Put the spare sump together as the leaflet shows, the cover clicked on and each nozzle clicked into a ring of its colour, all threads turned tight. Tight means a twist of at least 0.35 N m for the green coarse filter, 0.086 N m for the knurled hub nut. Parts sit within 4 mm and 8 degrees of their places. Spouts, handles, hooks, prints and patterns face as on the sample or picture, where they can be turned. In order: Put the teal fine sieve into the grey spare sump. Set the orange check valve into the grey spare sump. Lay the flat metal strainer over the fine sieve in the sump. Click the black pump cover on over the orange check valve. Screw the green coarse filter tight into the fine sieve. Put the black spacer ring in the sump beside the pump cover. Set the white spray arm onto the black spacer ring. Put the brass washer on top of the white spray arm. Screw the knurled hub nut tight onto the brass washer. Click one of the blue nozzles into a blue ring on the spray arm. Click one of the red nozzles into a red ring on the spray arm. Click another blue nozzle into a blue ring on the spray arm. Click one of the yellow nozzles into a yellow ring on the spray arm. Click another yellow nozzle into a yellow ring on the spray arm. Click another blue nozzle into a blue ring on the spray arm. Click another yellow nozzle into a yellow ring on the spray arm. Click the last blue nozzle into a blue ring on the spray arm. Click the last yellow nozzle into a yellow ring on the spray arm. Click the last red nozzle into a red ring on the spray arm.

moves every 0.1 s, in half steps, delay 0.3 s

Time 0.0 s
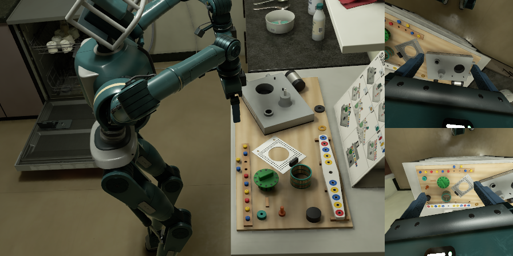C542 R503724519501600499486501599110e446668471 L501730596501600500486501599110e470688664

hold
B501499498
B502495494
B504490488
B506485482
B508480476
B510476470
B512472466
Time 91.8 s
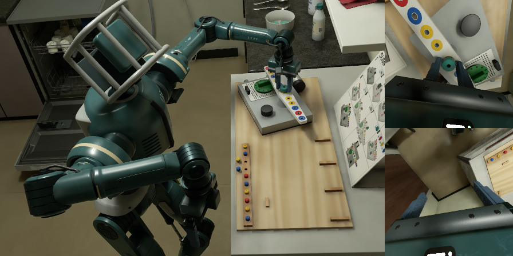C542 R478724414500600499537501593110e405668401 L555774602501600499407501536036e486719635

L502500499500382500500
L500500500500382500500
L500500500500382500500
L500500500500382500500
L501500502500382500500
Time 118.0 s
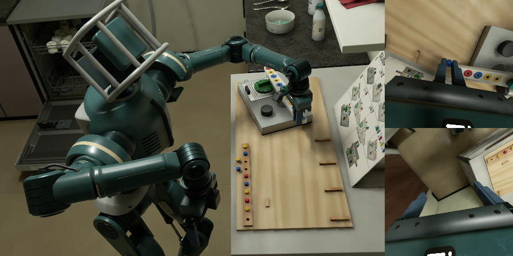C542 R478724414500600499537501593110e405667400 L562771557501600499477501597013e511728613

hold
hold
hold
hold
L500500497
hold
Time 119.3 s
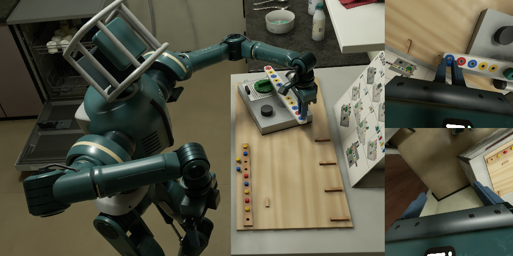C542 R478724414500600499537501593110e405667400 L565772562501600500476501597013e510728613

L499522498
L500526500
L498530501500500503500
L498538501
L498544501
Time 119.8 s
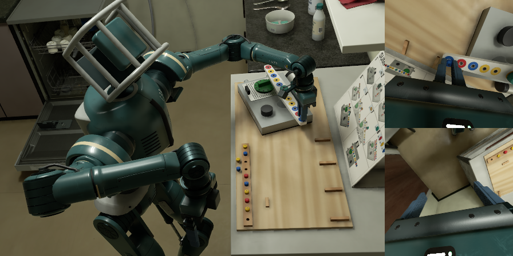C542 R478724414500600499537501593110e405667400 L565776562502600500476501597013e510730614

L498540501
L498534501
hold
hold
L498516501
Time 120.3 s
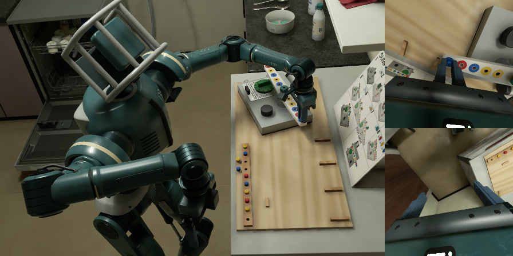C542 R477724414500600499537501593110e405667400 L565778562502600499476501597013e510730614

L498500501
L498494501
L498490501501500502510
L498492501500500500506
hold
hold
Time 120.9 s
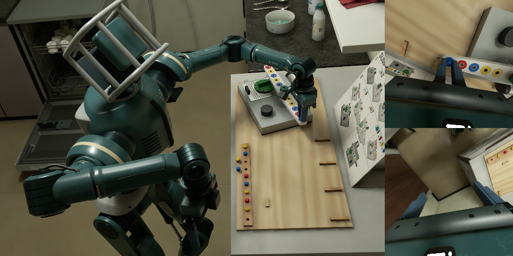C542 R478724414500600499537501593110e405667400 L565777562501600499476501597013e510730613

L502498499
L502486499
L499476496500500500504
L482476479
L464484455
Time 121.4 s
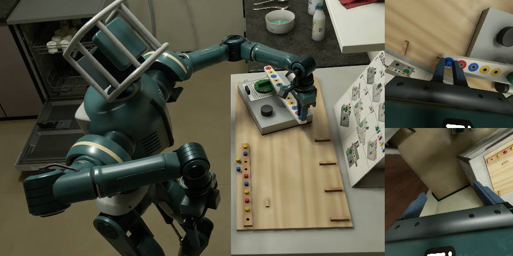C542 R478724414500600499537501593110e405667400 L565775562501600499476501597019e510729614

L447502432503502500500
L433522416
L426534408500504500500
L426536408
L426534408498504501500
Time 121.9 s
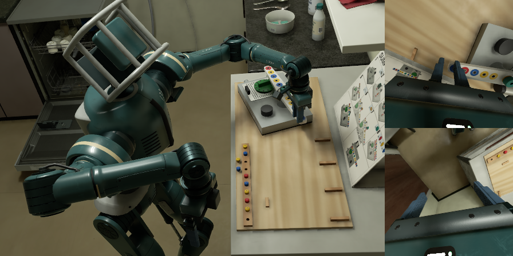C542 R478724414500600499537501593110e405667400 L556772550501600500477500597023e513731610

L426534408498504501500
L426534408498504501500
L426536408500504500500
L426534408500504500500
L427532409
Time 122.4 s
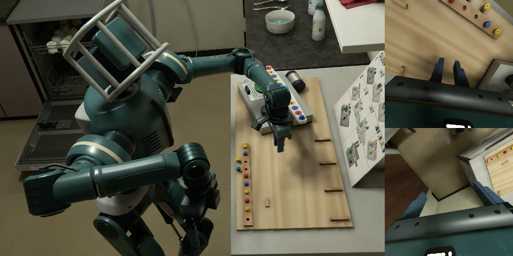C542 R478724414500600499537501593110e405667400 L535782525501600500480501598023e518739595

L427534409498504501500
L430534412
L444526429500502500500
L461516452
L479508476
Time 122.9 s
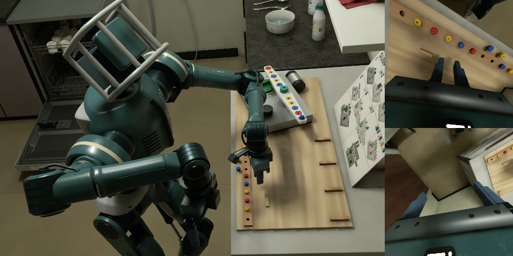C542 R478724414500600499537501593110e405667400 L515791500500600500484500599023e520748572

hold
hold
hold
hold
hold
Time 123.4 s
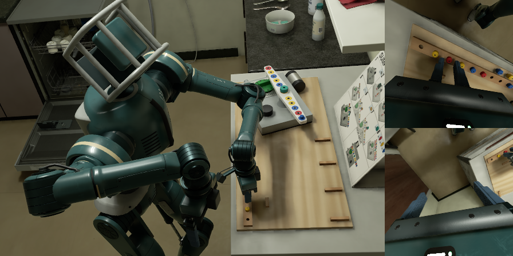C542 R478724414500600499537501593110e405667400 L508794491500600500484500599023e520750564

L501500502
hold
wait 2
L498510501
L498520501499500498500
L500522500
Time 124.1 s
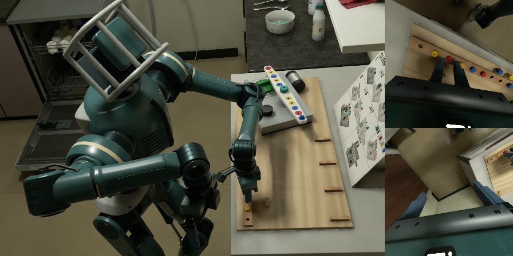C542 R478724414500600499537501593110e405667400 L508794491500600500484500599023e520750565

L499518498
L500510500
L500504500500500500477
L500502500
hold
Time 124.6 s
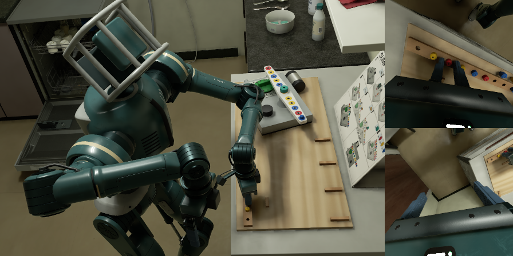C542 R478724414500600499537501593110e405667400 L508799491501600499484501599023e519751566

hold
L500498500
L500488500
L504474505
L519456526
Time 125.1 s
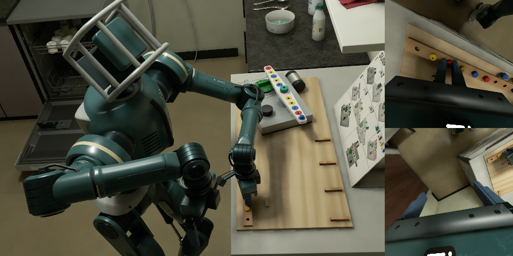C542 R478724414500600499537501593110e405667400 L508799491501600499484501599013e519751565

L537444552
L555450579500498500500
L567462596
L570470600501496502500
L573472601
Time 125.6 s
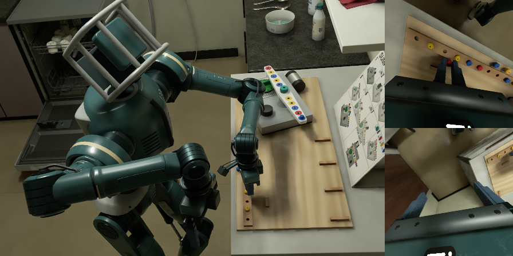C542 R478724414500600499537501593110e405667400 L514789499501600499484501599013e521745576

L570474600502496499500
L572474602502496499500
L572472602500496500500
L572472602500496500500
L570472600
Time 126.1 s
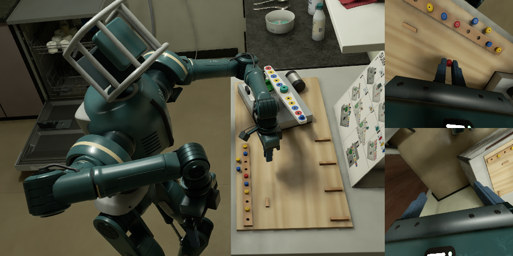C542 R478724414500600499537501593110e405667400 L533781527501600499481501598013e516736602

L572474599502496499500
L572474599
L567476596500498500500
L552492576500498500500
L536506551
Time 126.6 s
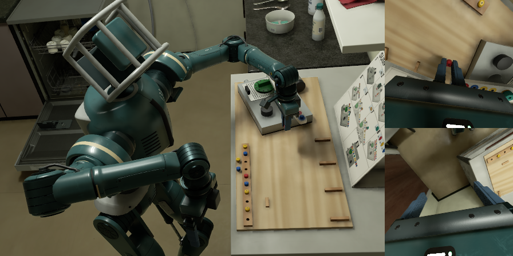C542 R478724414500600499537501593110e405667400 L552773554501600499477501597013e508728616

L518510524
L505504506
L500500500
hold
hold
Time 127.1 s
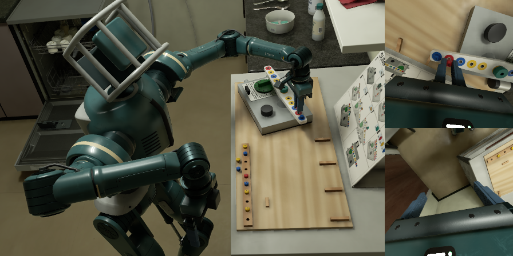C542 R478724414500600499537501593110e405667400 L563772569501600499476501597013e506727619

hold
hold
L500500497
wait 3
L500504500
L498510501
L498512501
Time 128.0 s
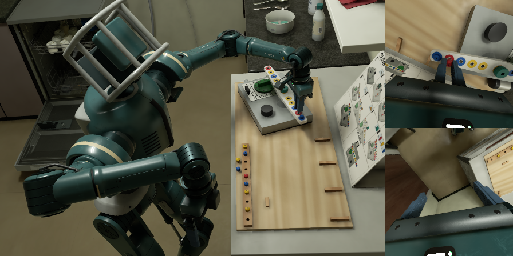C542 R478724414500600499537501593110e405667400 L563772569501600499476501597013e506727619

L500512500
L500516500
L500520500
L498524501
L498530501
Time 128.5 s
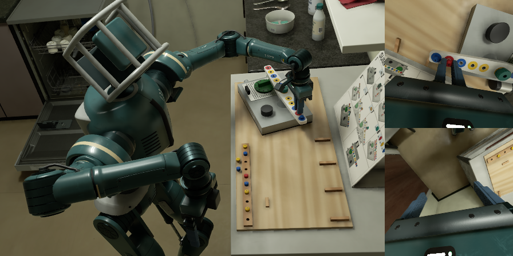C542 R478724414500600499537501593110e405667400 L563775569501600499476501597013e506728619

L498536501
L498540501
L498538501
hold
hold
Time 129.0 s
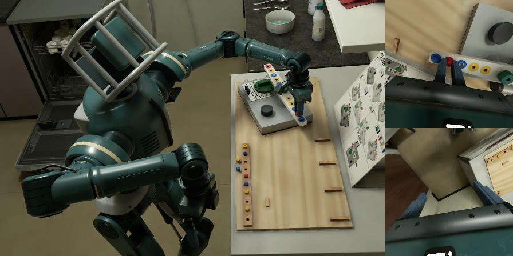C542 R477724414500600499537501593110e405667400 L563777569502600499476502597013e506728619

L498518501
L498504501
L498496501
L500492500501500502510
L500494500501500502506
L500494500
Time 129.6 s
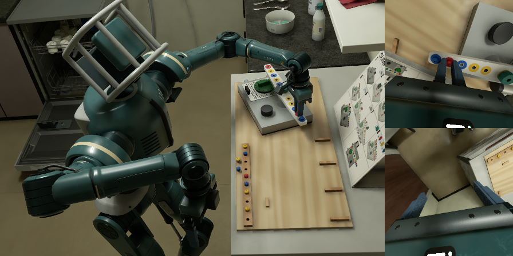C542 R478724414500600499537501593110e405667400 L563777569501600499476501597013e506728619

L500486500
L497476497500500500504
L480476477
L459486456500502500500
L440508433
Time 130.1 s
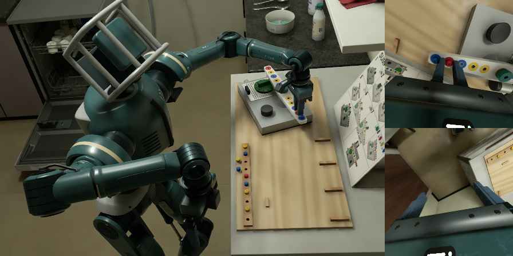C542 R478724414500600499537501593110e405667400 L563774569501600500476501597019e506727619

L425528416500504500500
L419540409500504500500
L419540409500504500500
L419540409500504500500
L419540409498504501500
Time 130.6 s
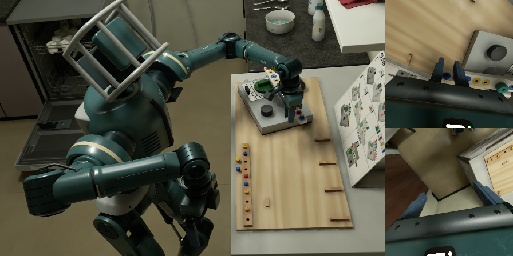C542 R478724414500600499537501593110e405667400 L548775553501600500479500598023e508731615

L419540412498504501500
L420540410500504500500
L420540410500504500500
L423538413498504501500
L437530430
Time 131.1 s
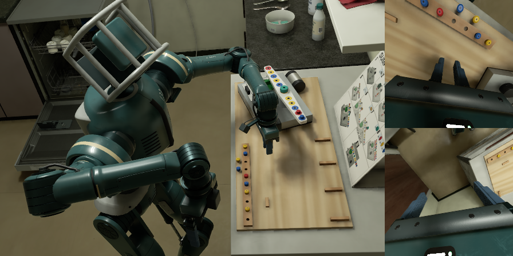C542 R478724414500600499537501593110e405667400 L526786528501600500482501598023e515741600

L455522451500502500500
L478510474
hold
L501500502
hold
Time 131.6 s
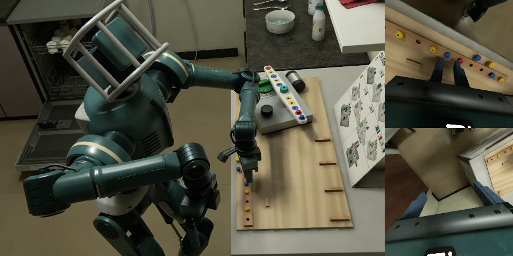C542 R478724414500600499537501593110e405667400 L509795509501600500485500599023e518749583

L500500500
hold
L500506500
L500514500
L500520500498500501500
L500520500
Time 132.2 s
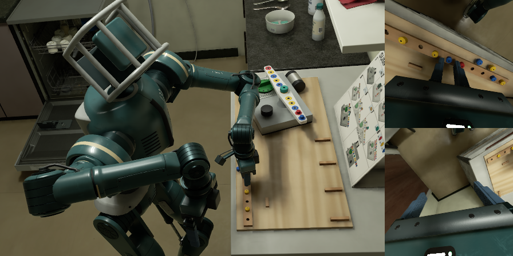C542 R478724414500600499537501593110e405667400 L509795509501600500485501599023e518750583

L500514500
L500508500
L500504500500500500477
hold
hold
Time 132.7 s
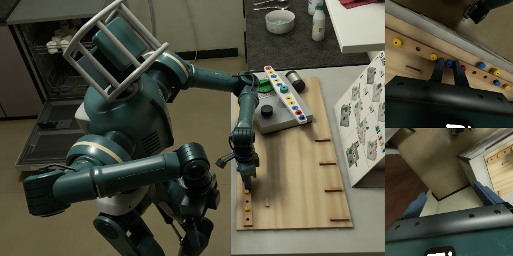C542 R478724414500600499537501593110e405667400 L509799509500600499485501599023e517751584

hold
hold
hold
L500492500
L500480500
L510466512
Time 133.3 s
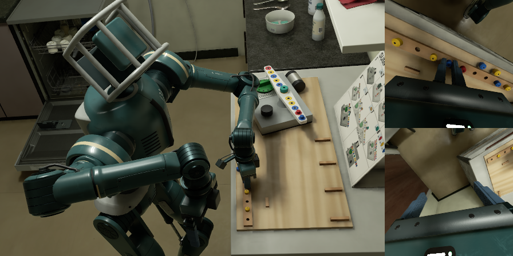C542 R478724414500600499537501593110e405667400 L509799509500600499485501599013e517751584

L526450533
L543446556500498500500
L560456575
L566466586501496502500
L569470589
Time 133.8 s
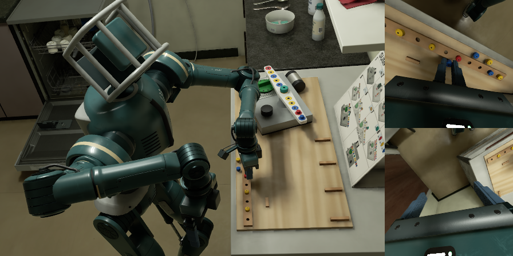C542 R478724414500600499537501593110e405667400 L514789516501600499484501599013e518745591

L569474589502496499500
L569474589502496499500
L569472589500496500500
L569472589500496500500
L569474589502496499500
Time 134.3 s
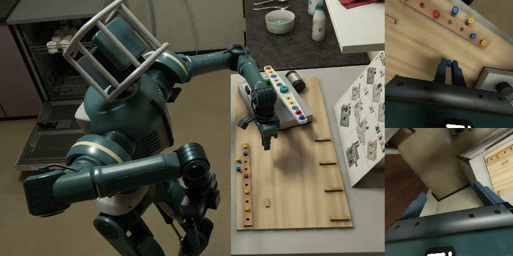C542 R478724414500600499537501593110e405667400 L533781540500600499481501598013e510734611

L567474587502496499500
L567472587500496500500
L567474587
L558484574502498499500
L540502553502498499500
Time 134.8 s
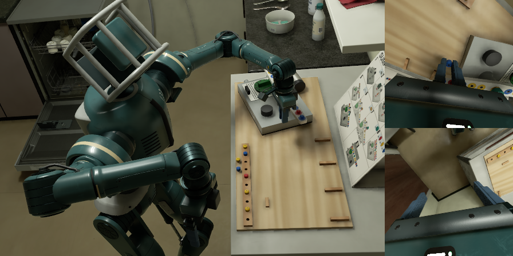C542 R478724414500600499537501593110e405667400 L551773564500600499477501597013e503727622

L523510530
hold
hold
hold
L499504498
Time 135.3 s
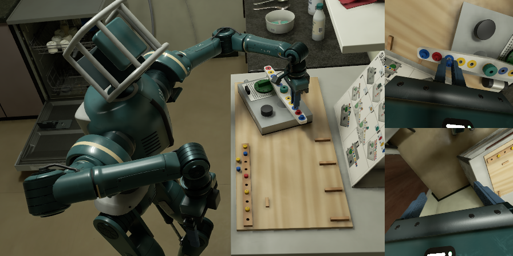C542 R478724414500600499537501593110e405667400 L561772577501600499476501597013e502726623

L499510498
L499512498
L500512500
L500514500
L500518500
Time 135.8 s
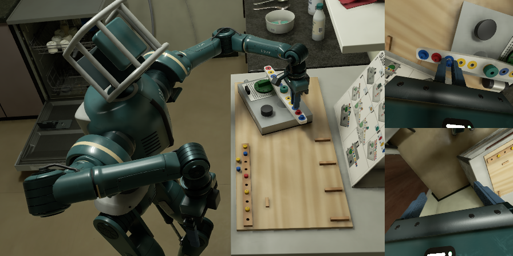C542 R478724414500600499537501593110e405667400 L561774577501600500476501597013e502727623

L500522500
L500526500
L500532500
L500538500
L500536500
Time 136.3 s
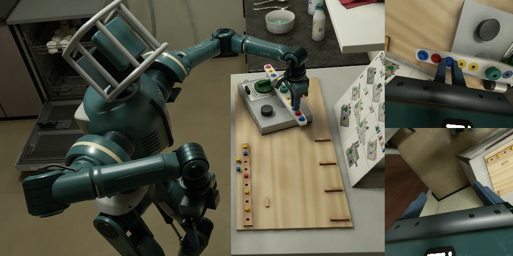C542 R478724414500600499537501593110e405666400 L561776577502600499476501597013e502727623

hold
hold
L499516498
L499504498
L499498498
L499494498500500500510
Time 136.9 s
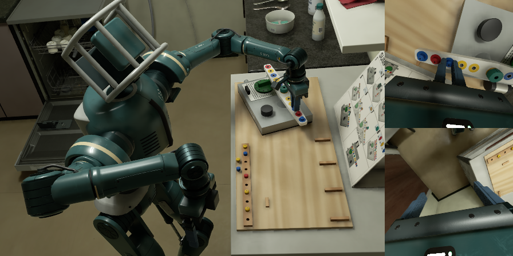C542 R478724414500600499537501593110e405667400 L561777577502600500476501597013e502727623

L499494498500500500506
L500498500
hold
L500498500
L500486500
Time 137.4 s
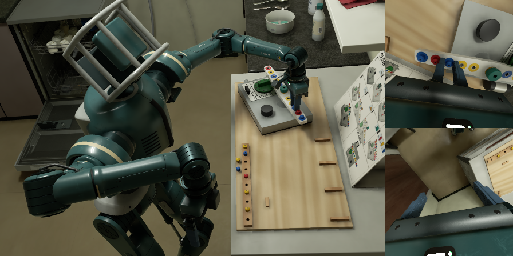C542 R478724414500600499537501593110e405667400 L561776576501600500476501597019e502727623

L498474494500500500503
L485474473
L470482447
L455500420
L444520401
L440530393e531522460
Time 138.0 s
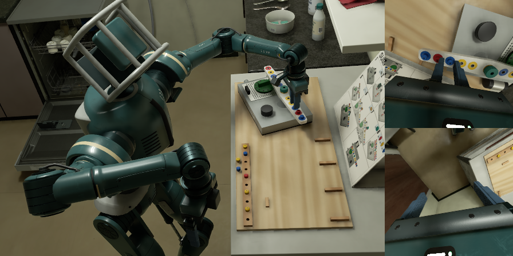C542 R478724414500600499537501593110e405667400 L559771573501600500476501597022e503727622

L439530392e535524452
L439530392e537526442
L440532393
L440530393
L439530392
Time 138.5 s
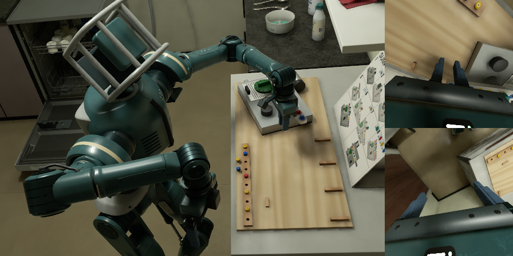C542 R478724414500600499537501593110e405667400 L543777545501600500476500597022e511733610

L440530393
L440530393
L440530393
L440530393
L440530393
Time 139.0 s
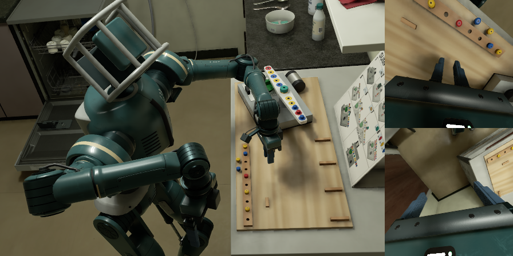C542 R478724414500600499537501593110e405667400 L527785516501600500476500597022e520742587

L442528399
L454522419
L466516442
L482508470
L495502491
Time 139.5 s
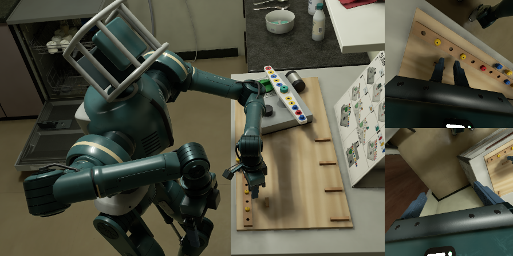C542 R478724414500600499537501593110e405667400 L511793487500600500476500597022e520749560

hold
hold
hold
hold
hold
L500500503
